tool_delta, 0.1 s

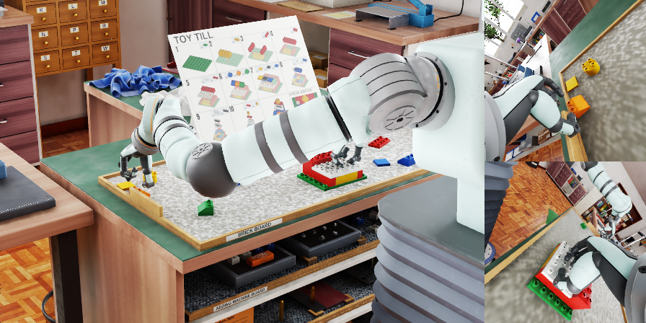R 239 682 1674, -8 100 -6, -80 -10 -60, 10, tips 14 24 89, 15 57 92, 6 37 63. L -215 684 1562, 0 100 -1, 75 0 -66, 24, tips 13 -14 91, 13 -65 92, 5 -36 62. Camera 723, 0 37 93, 100 -1 0

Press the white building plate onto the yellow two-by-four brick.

R497518493499500500503t500496504i500499500m500500500 L499498500500500500499t500500500i500501500m500500500
